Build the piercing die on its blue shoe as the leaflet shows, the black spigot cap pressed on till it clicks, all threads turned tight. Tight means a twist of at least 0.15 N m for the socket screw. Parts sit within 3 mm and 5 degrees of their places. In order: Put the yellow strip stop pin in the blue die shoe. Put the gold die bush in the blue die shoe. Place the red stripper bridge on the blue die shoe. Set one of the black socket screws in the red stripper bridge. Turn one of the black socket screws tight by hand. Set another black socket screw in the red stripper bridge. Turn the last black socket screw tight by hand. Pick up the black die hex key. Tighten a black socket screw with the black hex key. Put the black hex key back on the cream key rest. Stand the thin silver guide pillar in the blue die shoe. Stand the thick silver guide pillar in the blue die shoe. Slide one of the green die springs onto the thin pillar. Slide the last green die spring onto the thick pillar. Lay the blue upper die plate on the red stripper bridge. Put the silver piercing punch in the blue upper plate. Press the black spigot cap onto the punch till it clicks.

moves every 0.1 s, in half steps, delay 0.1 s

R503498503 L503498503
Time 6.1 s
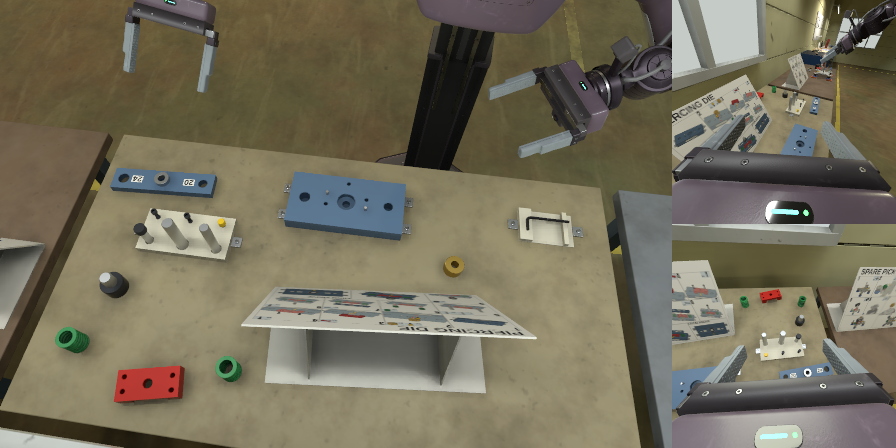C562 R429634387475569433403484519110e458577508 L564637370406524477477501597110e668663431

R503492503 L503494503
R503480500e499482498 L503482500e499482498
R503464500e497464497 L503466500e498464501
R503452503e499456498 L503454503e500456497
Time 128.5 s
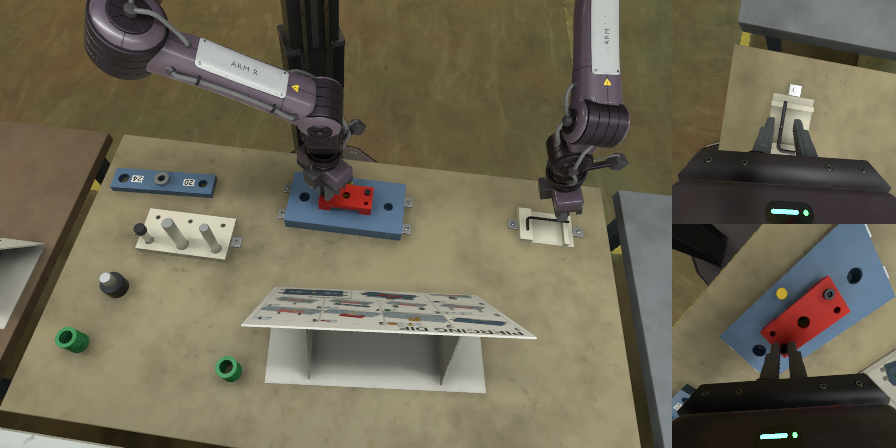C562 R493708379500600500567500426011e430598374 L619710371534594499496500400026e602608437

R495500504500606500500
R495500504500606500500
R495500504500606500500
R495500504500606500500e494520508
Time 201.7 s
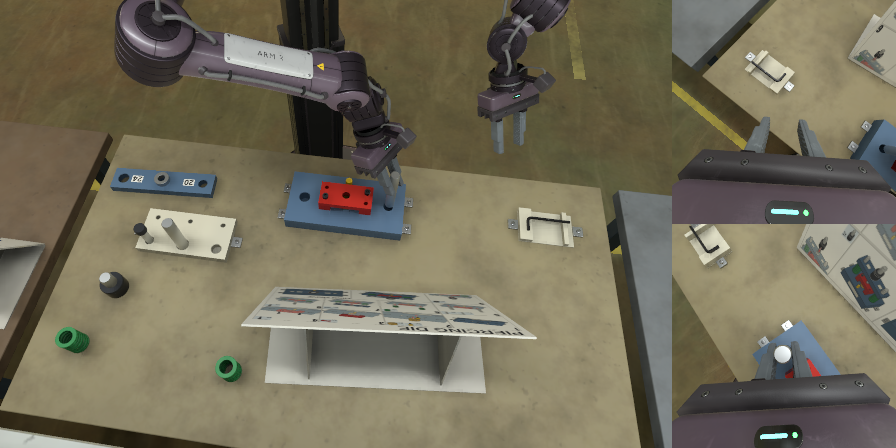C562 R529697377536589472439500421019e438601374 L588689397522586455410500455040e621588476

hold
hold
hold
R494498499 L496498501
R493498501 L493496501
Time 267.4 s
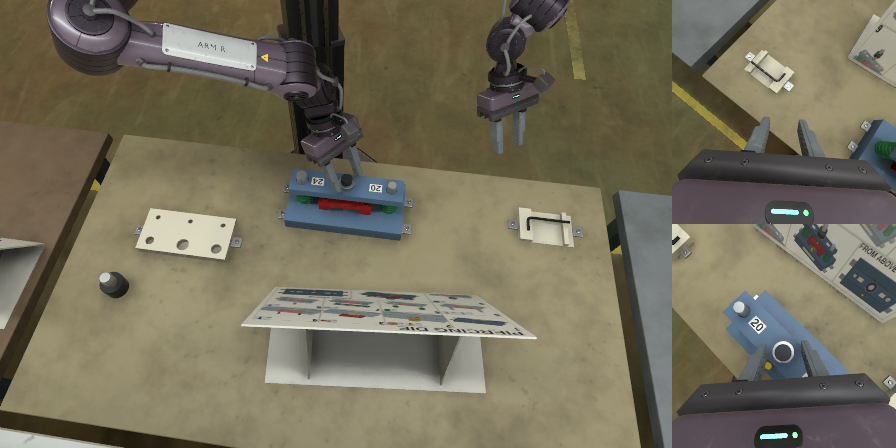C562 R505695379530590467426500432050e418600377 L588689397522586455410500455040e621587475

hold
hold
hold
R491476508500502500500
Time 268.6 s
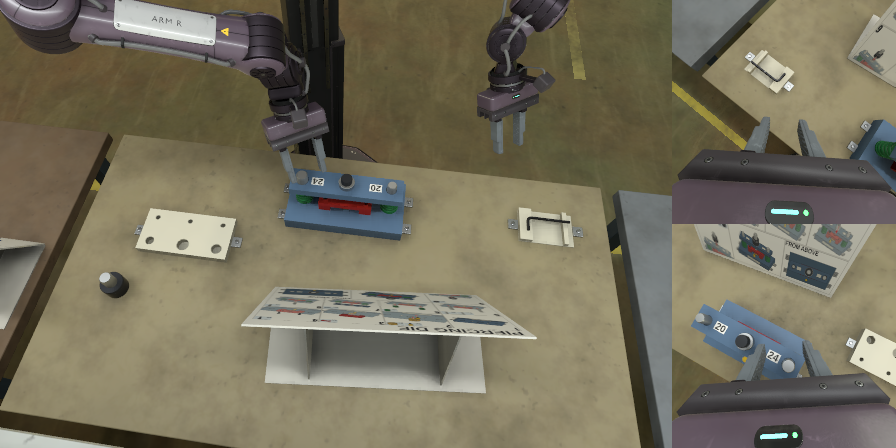C562 R482685375518589459408500460055e400595384 L588689397522586455410500455040e621587475

R399504461497522500500
R399508461497520500500
R397508460500520500500
R399508459500520500500
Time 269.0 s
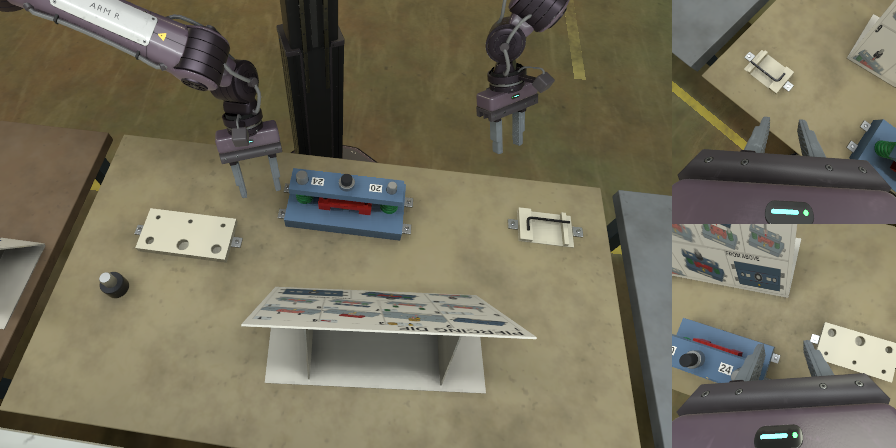C562 R459686366511589456403500476055e381590400 L588689397522586455410500455040e621587475

R402510459497518500500
R400512460497518500500
R400512460500520500500
R402510459500520500500
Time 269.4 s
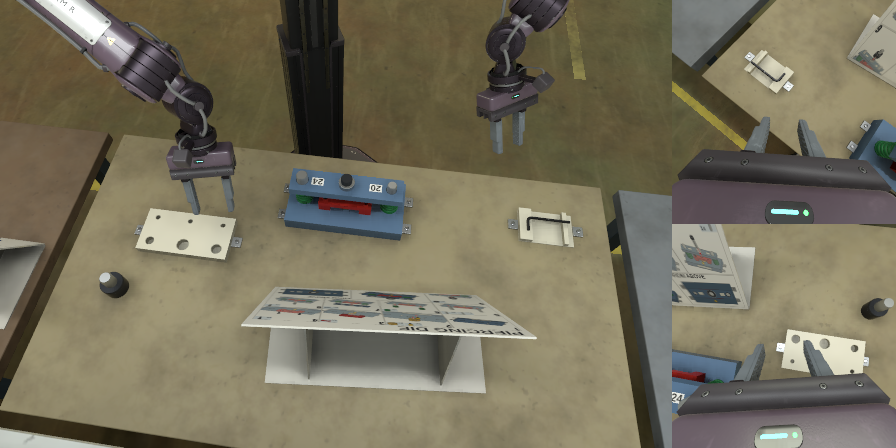C562 R437689357504589454400500491055e371588414 L588689397522586455410500455040e621587475

R402510459498520501500
R400514460498520501500
R400516460498522501500
R403516460498524501500
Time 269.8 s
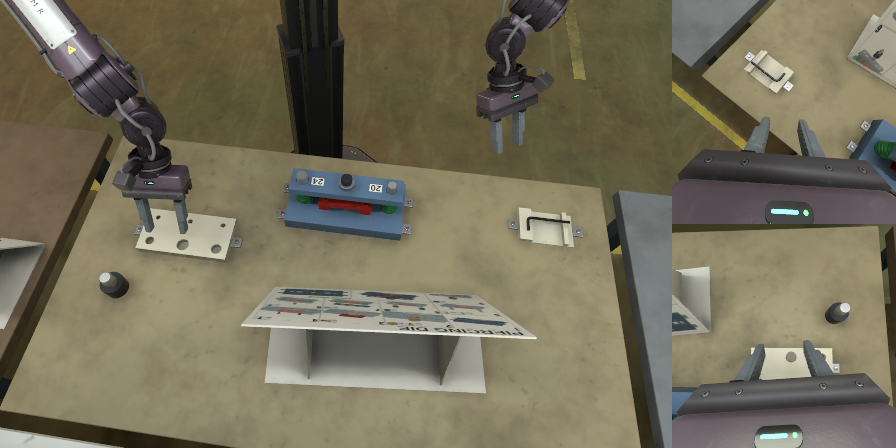C562 R415692347497589454400500506055e369586421 L588689397522586455410500455040e621587475

R403520460499526498500
R409524461497530500500
R417530465498534501500
R442532473498534501500
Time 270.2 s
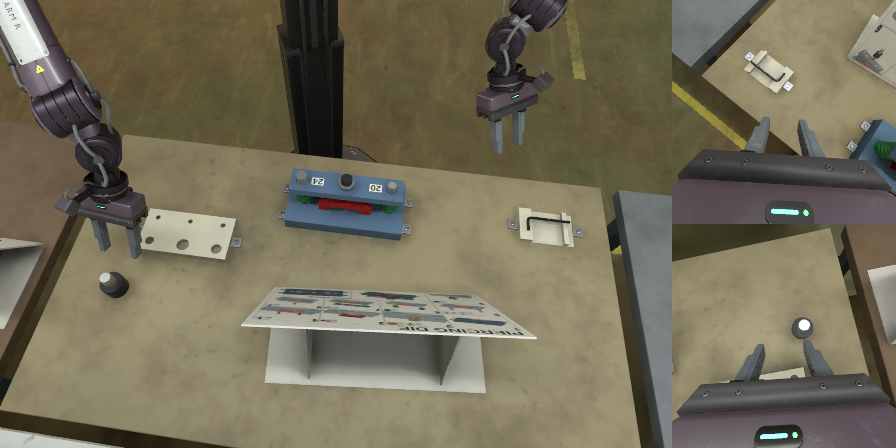C562 R393697338488588454403500526055e369587419 L588689397522586455410500455040e621587474

R466532484498530501500e522512454
R486518496498518501500e516506469
hold
R501498504
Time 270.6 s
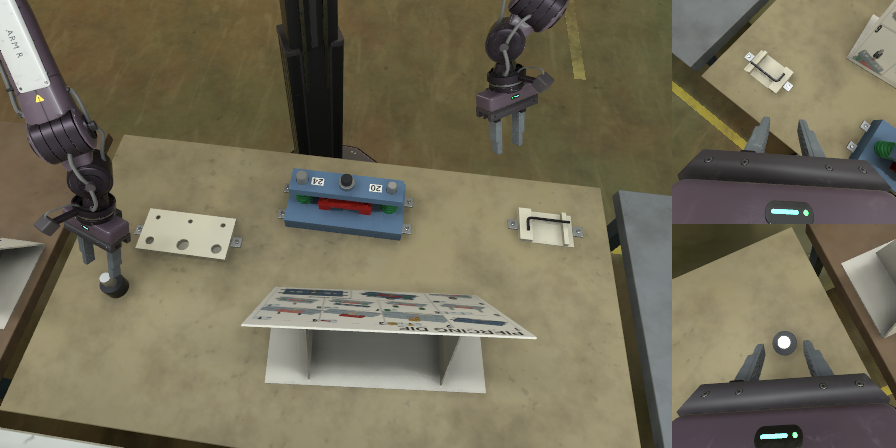C562 R384703333478588457411500546055e373589412 L588689397522586455410500455040e621587474

hold
R500502503
R499514498
R496528493
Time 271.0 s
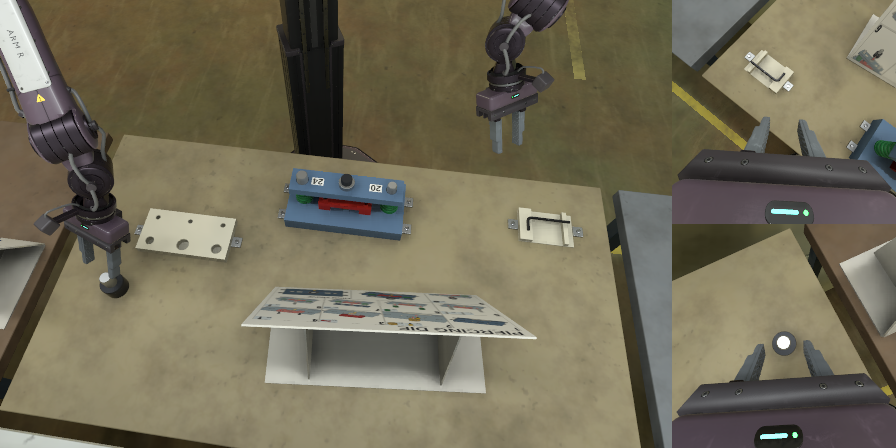C562 R384703333478588457411500546055e373589412 L588689397522586455410500455040e621587475

R497534490
R498536491
R496532493
R496526495500500500500
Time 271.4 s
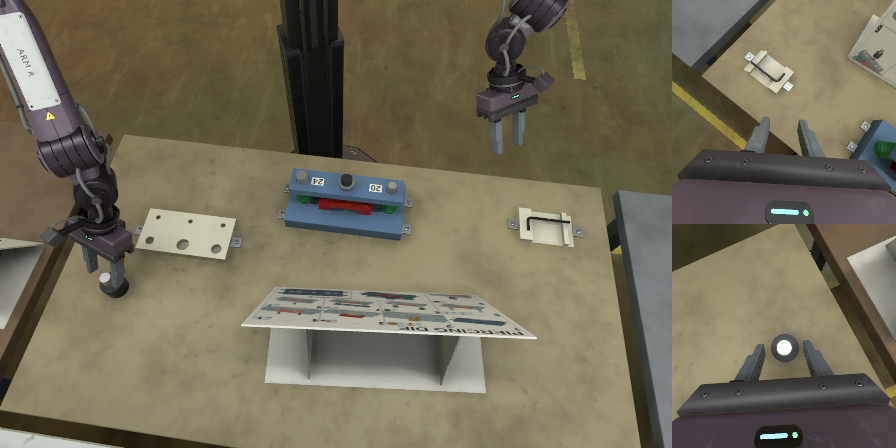C562 R383711331478588457411500546055e376592406 L588689397522586455410500455040e621587475

R497514500
hold
hold
R501496502500500500460
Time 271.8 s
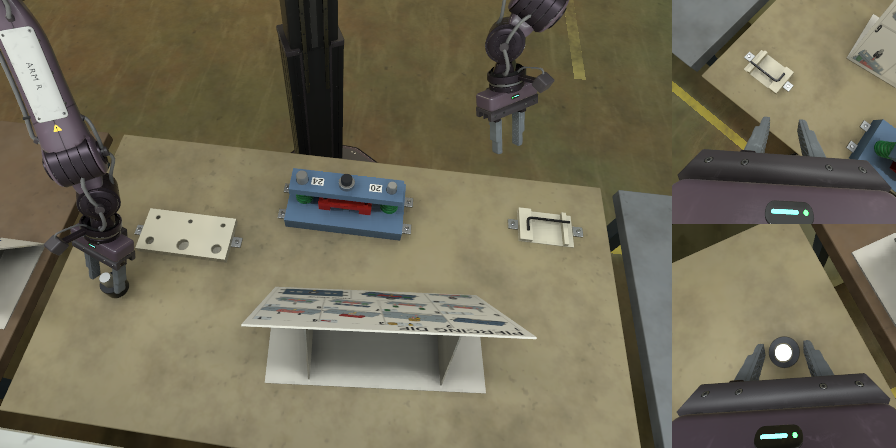C562 R382715330478588457411500546055e378594404 L588689397522586455410500455040e621587475

R501496502500500500460
R501498502500500500460
hold
hold
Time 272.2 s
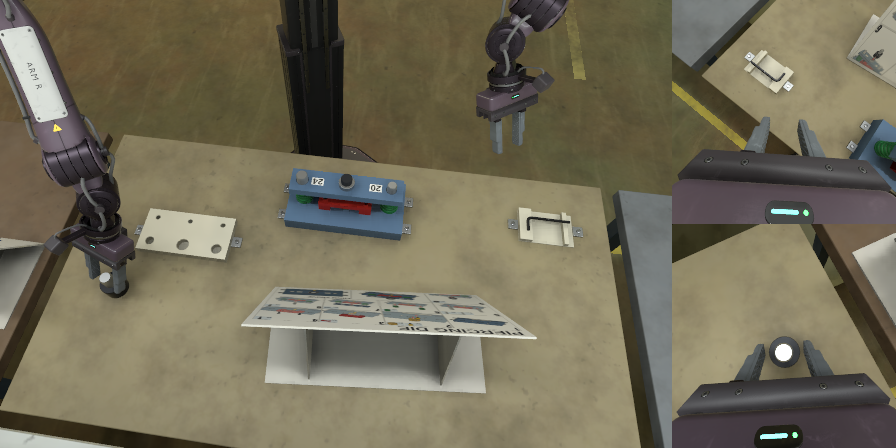C562 R382715330478588458411500546052e378594404 L588689397522586455410500455040e621587475

R500498503500500500460
R500498503500500500469
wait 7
R503496503
hold
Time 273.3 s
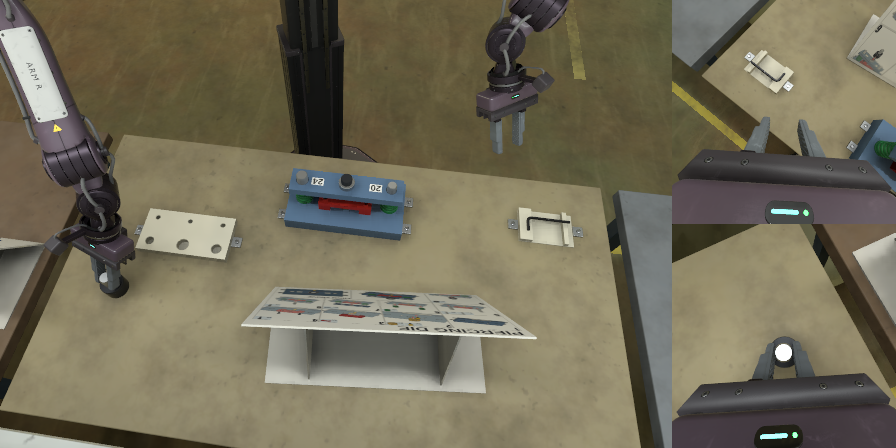C562 R382715330478588458411500546024e378594404 L588689397522586455410500455040e621587475

R503496503
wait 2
R503480503500496500500
R505462503500492500500
R519450508498482501500
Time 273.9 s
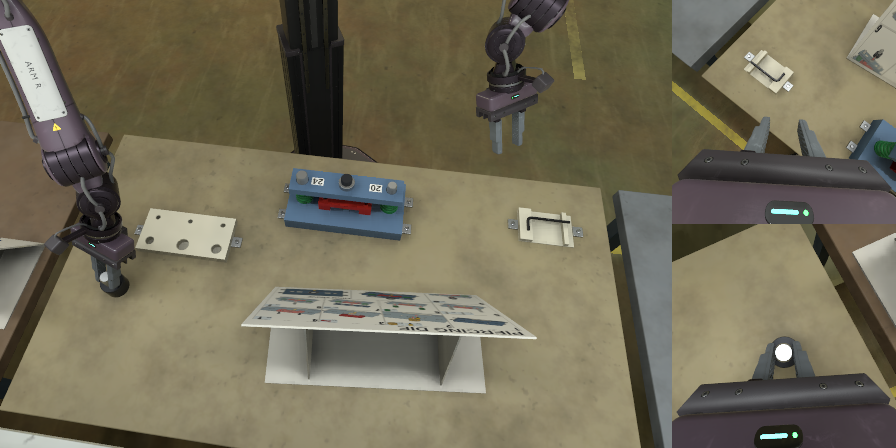C562 R383714330479588458411500545024e378593405 L588689397522586455410500455040e621588475

R541446516498470501500
R566446527500466500500
R585452534500468500500
R596456538499472498500
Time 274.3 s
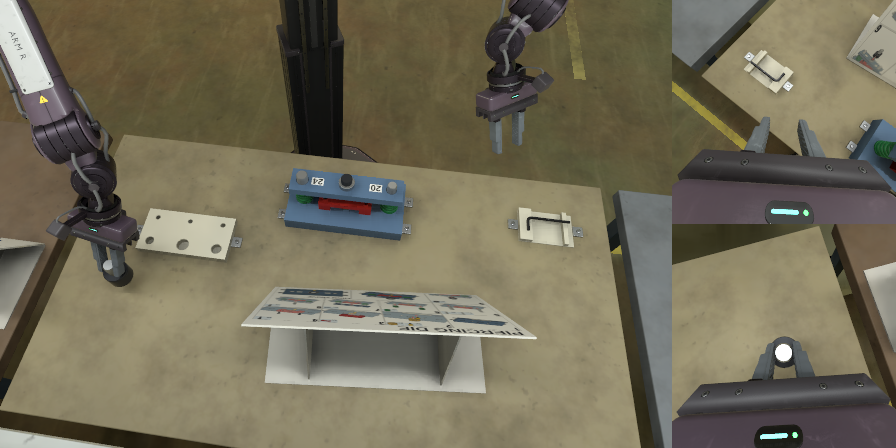C562 R391703333487588454404499527024e372589413 L587689397522586455410500455040e621587475

R597460540499476498500
R597464540500478500500
R597466540500480500500
R598468541500480500500
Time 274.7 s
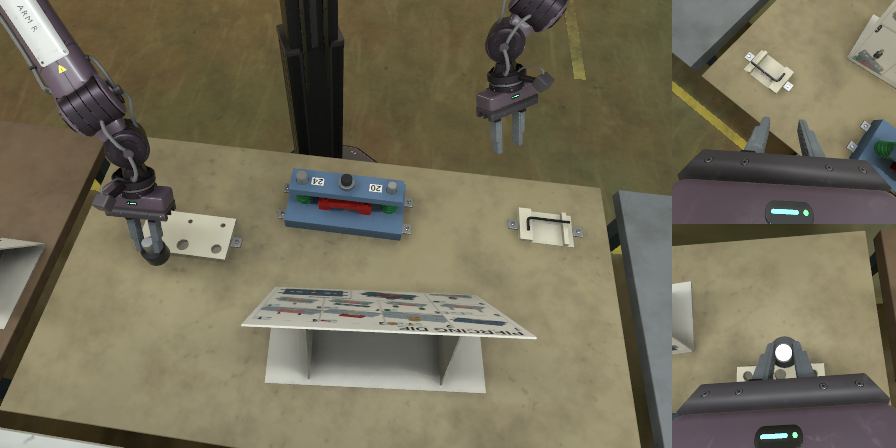C562 R412695341496588452400500507024e370587417 L588689397522586455411500455040e621588475

R597470542500480500500
R597470542500482500500e516500466
R597470542500484500500
R598470541500482500500
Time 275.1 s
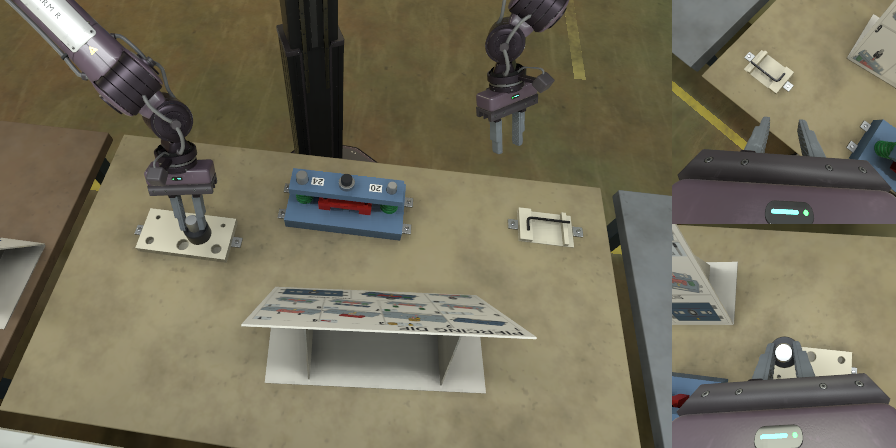C562 R433689350503588453400499493024e372587413 L588689397522586455410500455040e621588475

R598474544502482499500
R597472542500482500500
R597472542500482500500e556502429
R598474544499482498500e566500426
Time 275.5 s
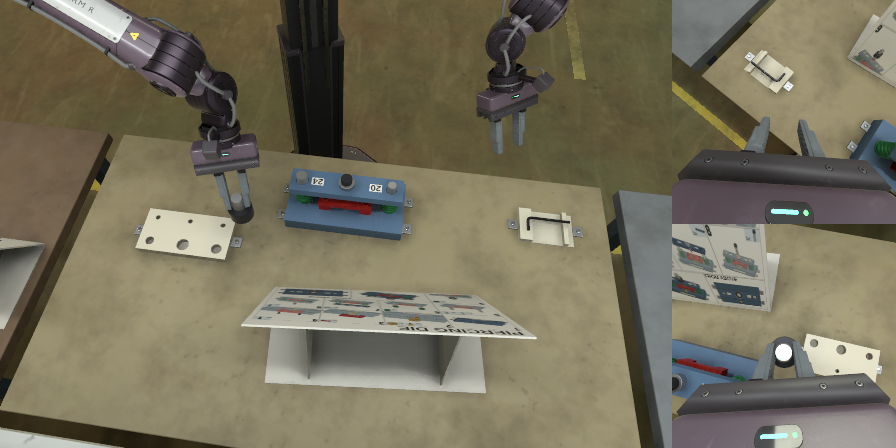C562 R455683359509588453402499479024e379588402 L588689397522586455410500455040e621588475

R598474544500482500500
R598476544500480500500
R599478543500478500500
R598482544500474500500
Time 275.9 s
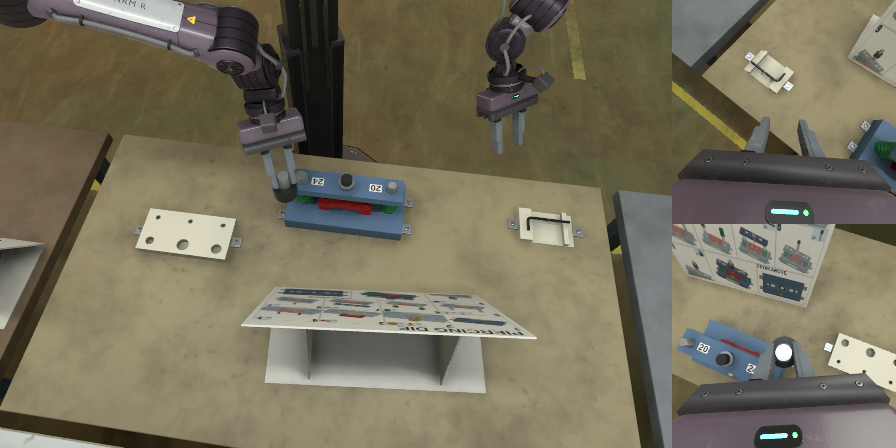C562 R477677368516588455406499465024e396589386 L588689397522586455410500455040e621588475

R595484544500472500500e591504457
R585494541500468500500e574502471
R573506536500466497500e547504485
R545520523500470497500
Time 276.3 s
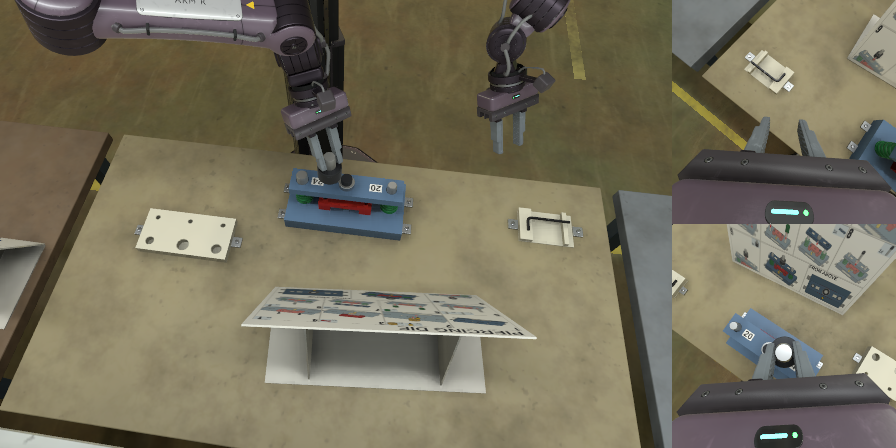C562 R498675377525588460416499446024e415590376 L588689397522586455410500455040e621587475

R517526512500476500500
R501516504
R496504501499496498500
hold
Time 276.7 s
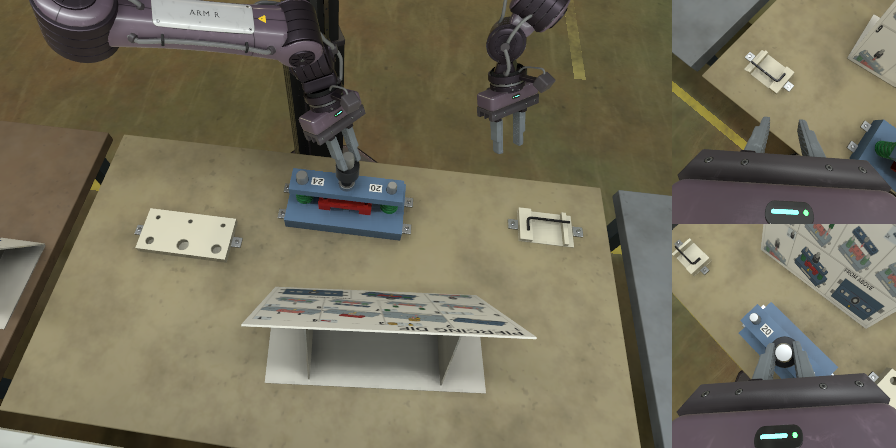C562 R505680380532588465427499432024e417592375 L588689397522586455410500455040e621588475

hold
R498504501
R498512501503500500500
R497514503
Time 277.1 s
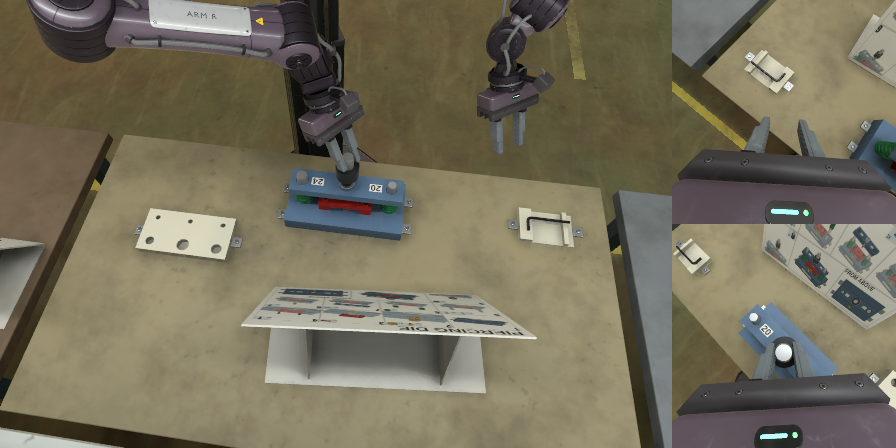C562 R505681380532588465427499432024e416593376 L588689397522586455410500455040e621588475

R496512501
R496514501
R497518503
R497524503
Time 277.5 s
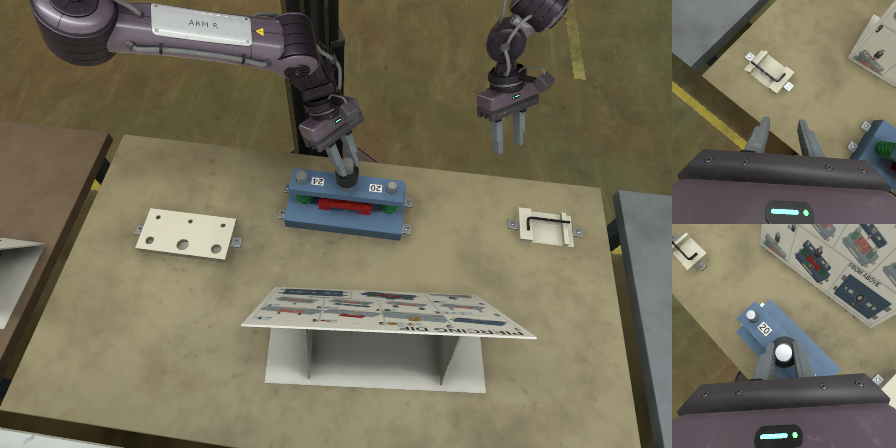C562 R505685380532588466427500432024e416595376 L588689397522586455410500455040e621588475

R497524503
R498514504
hold
hold
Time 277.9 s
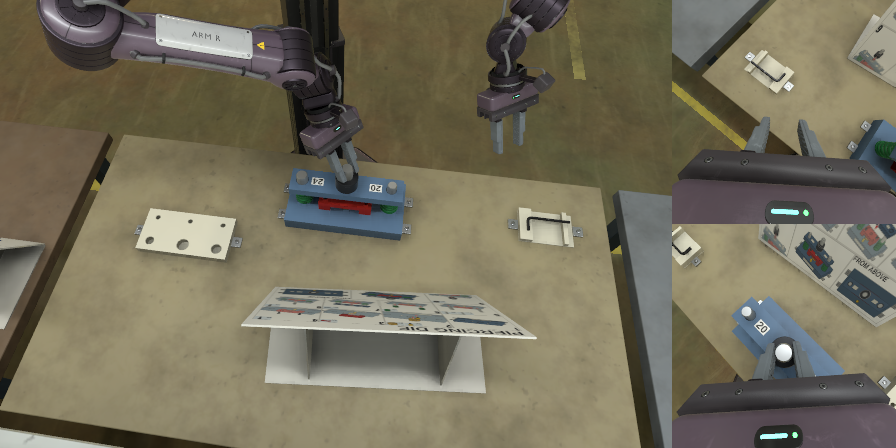C562 R505689380532588466427500432024e416597376 L588689397522586455410500455040e621588475

R497504503
R497508503
R497514503
R497518503
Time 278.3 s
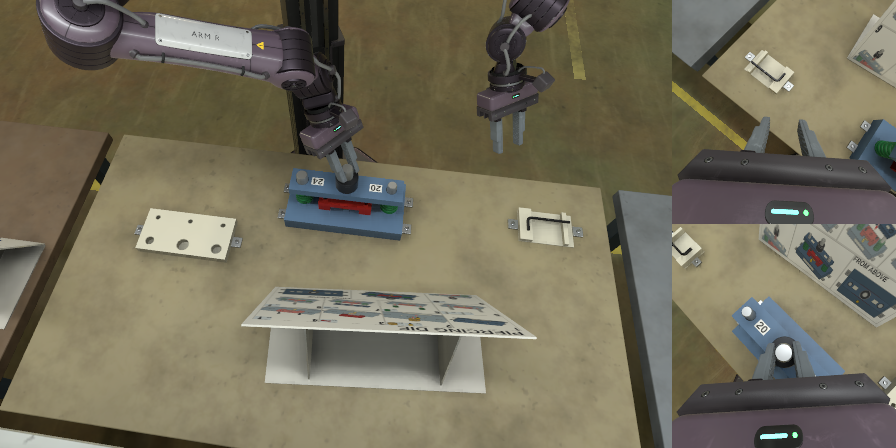C562 R505689380532588465427500432024e416597377 L588689397522586455410500455040e621588475

hold
hold
R498508504
R498502504
R498496504
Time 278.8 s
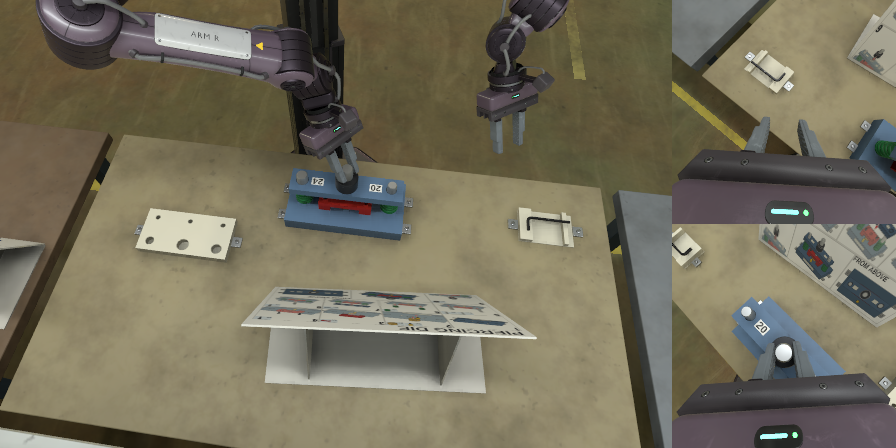C562 R505690379533588465427500432024e416597377 L588689397522586455410500455040e621588474

R498492504
hold
R498490504
hold
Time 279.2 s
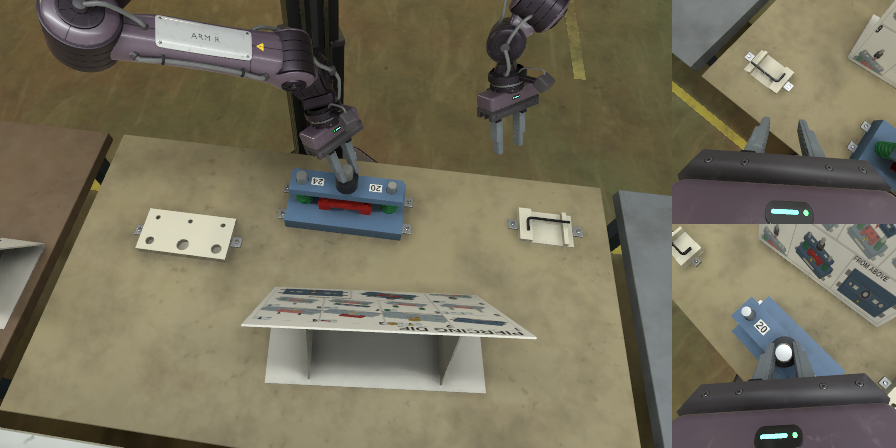C562 R505690379532588466427500432024e416597377 L588689397522586455410500455040e621588475

hold
R498494504
R498496504
R498498504
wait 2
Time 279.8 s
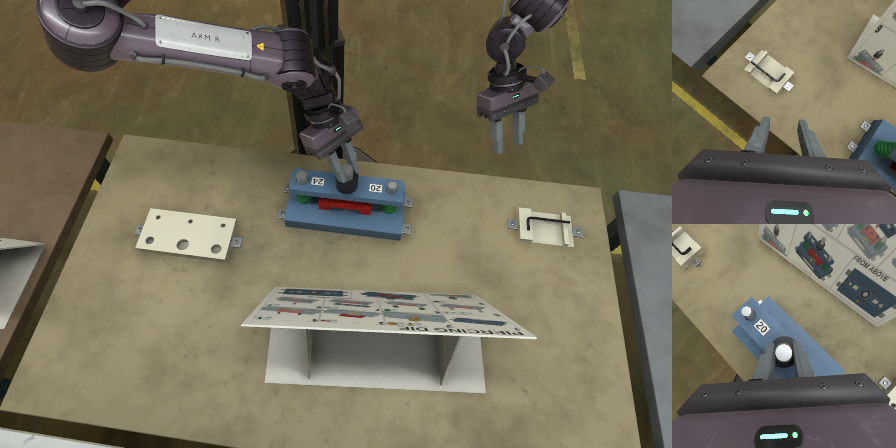C562 R505690379532588466427500432024e416597377 L588689397522586455410500455040e621588475

R498500504501500502527
hold
hold
hold
hold
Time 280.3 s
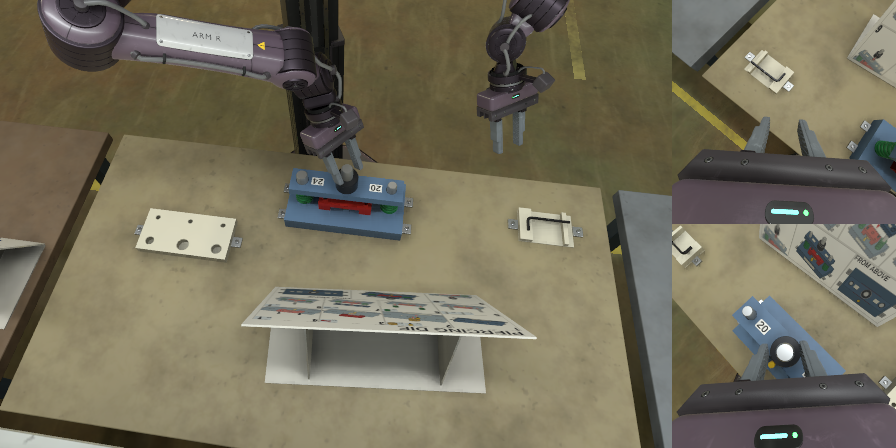C562 R505689380532588466427500432050e416598376 L588689397522586455410500455040e621588475

hold
hold
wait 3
R496500501
hold
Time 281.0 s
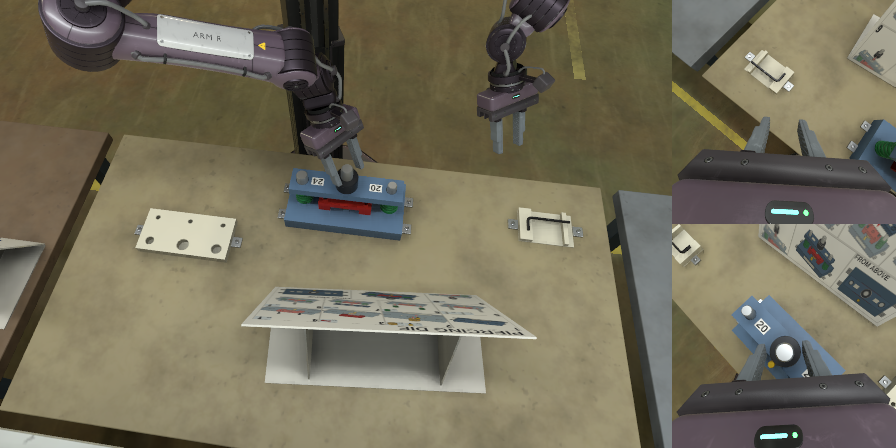C562 R505690380532589466427500432051e417598376 L588689397522586455410500455040e621588475

hold
hold
R488476510
R478452518499502498500
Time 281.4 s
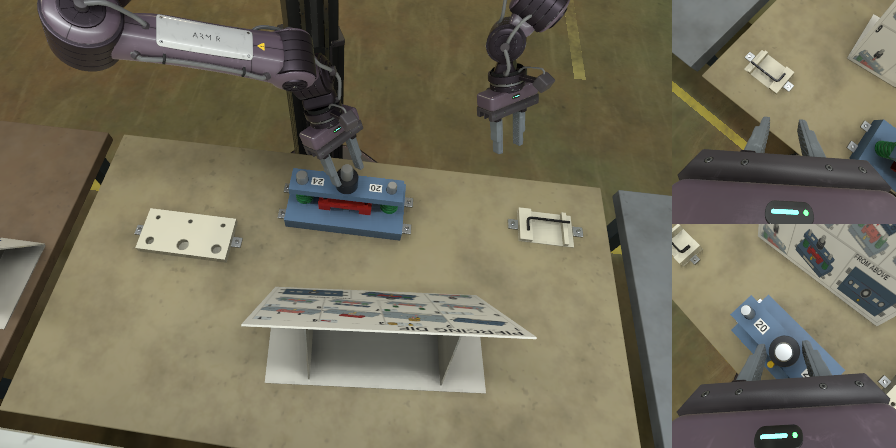C562 R504689380532589466427500432051e416598377 L588689397522586455410500455040e621588475

R462444513499514498500
R445450499499526498500e472472507
R425468478499528498500
R409484458498528501500
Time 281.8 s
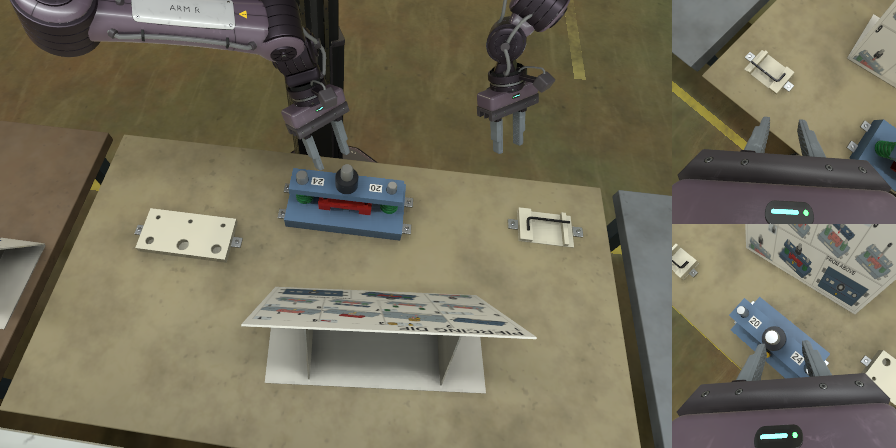C562 R495678381528588462419501441051e410593378 L588689397522586455410500455040e621588475

R400496450498526501500
R403504448499524498500
R405510446499522498500
R409514445498522501500
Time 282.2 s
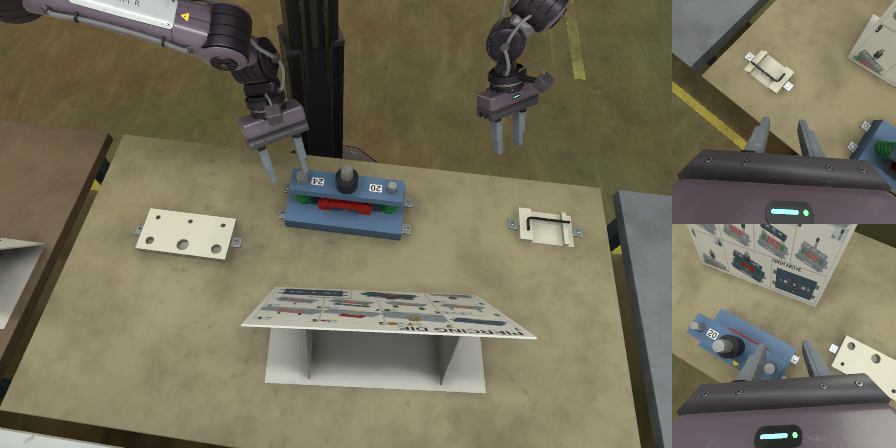C562 R474678369520588456409500458051e390589390 L588689397522586455410500455040e621587475

R413524444497526500500
R423534447499528498500
R446542459498526501500e496504501
R473540473497522500500e513506481
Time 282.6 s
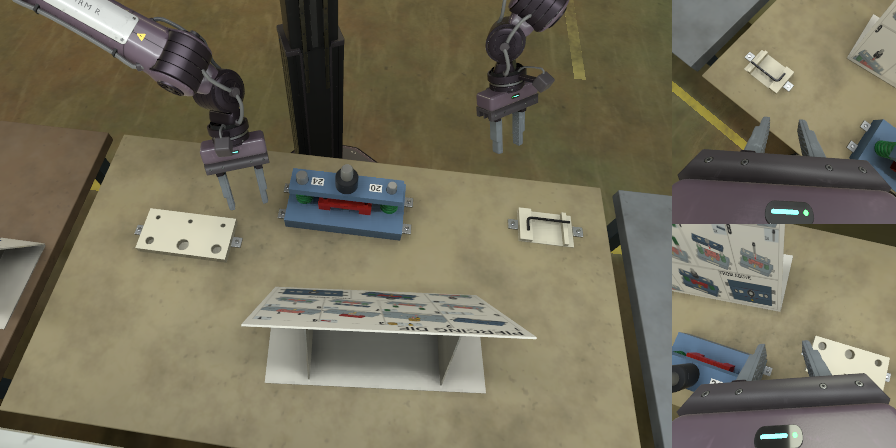C562 R456684357511587452403500477051e379589402 L588689397522586455411500455040e621587475

R491524489
R497506500500504500500
hold
hold
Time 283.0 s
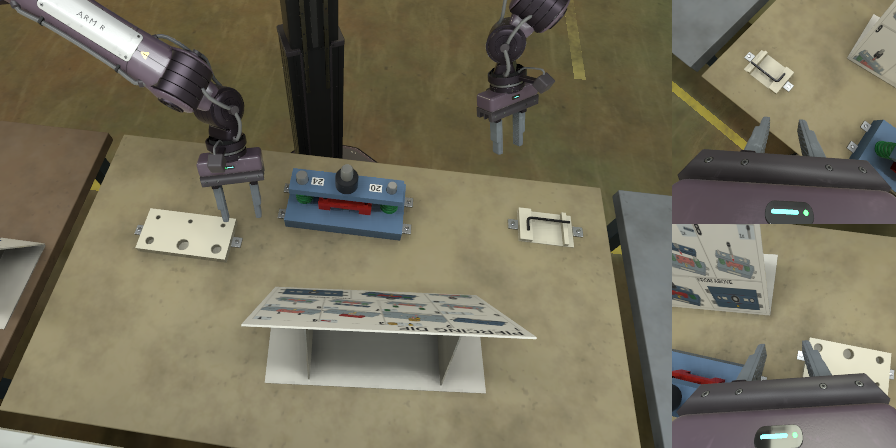C562 R454689355508587451401500485051e381590400 L588689397522586455410500455040e621587474

hold
hold
R502500499
R503498500
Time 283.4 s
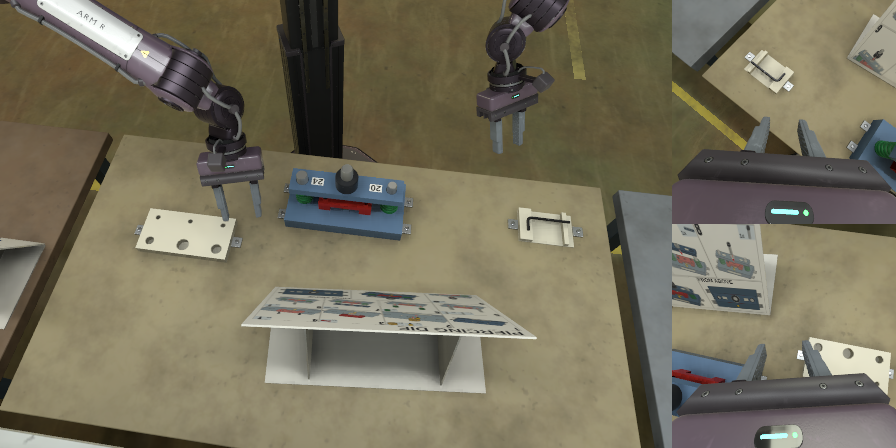C562 R454689355508587451401500485051e381590400 L588689397522586455410500455040e621587474

R501498502
hold
hold
hold
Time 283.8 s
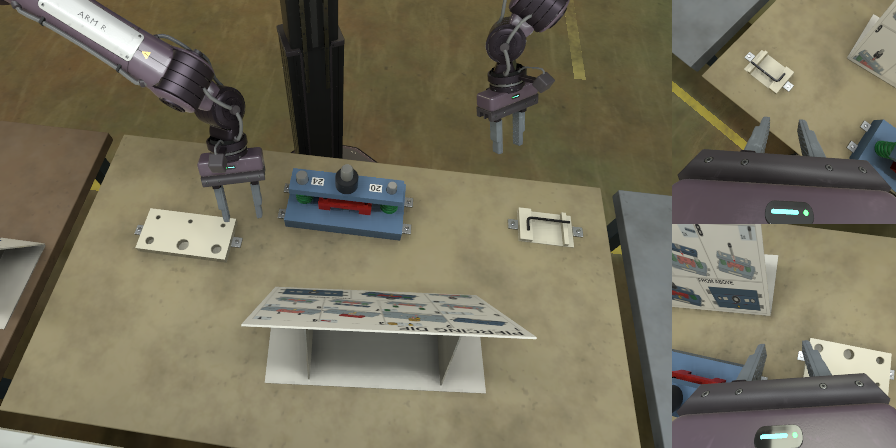C562 R454689354508587451401500485051e381590400 L588689397522586455410500455040e621587474

hold
hold
hold
hold
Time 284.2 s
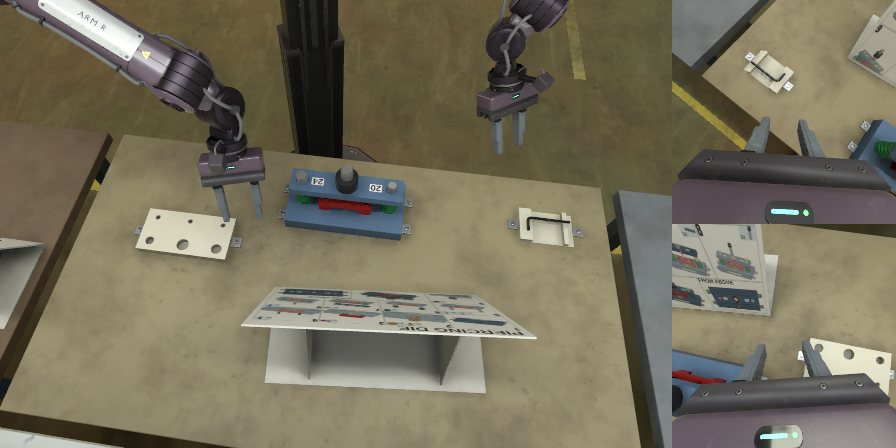C562 R454689354508587451401500485051e381590400 L588689397522586455410500455040e621587475

hold
hold
hold
hold
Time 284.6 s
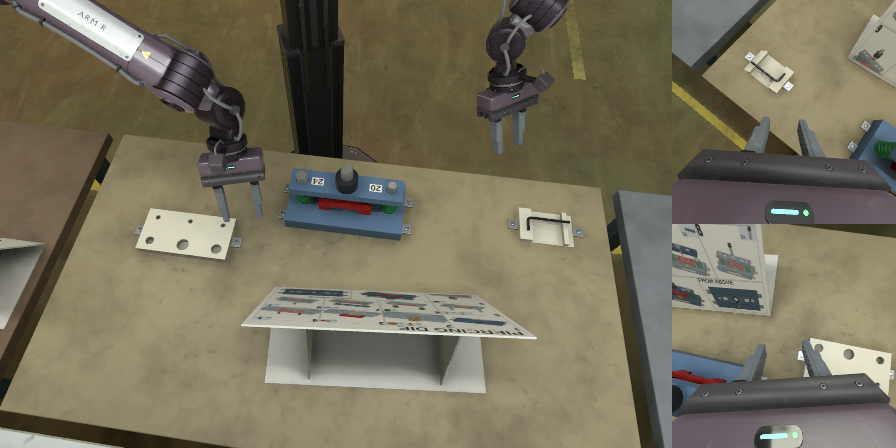C562 R454689354508587451401500485051e381590400 L588689397522586455410500455040e621587475

done
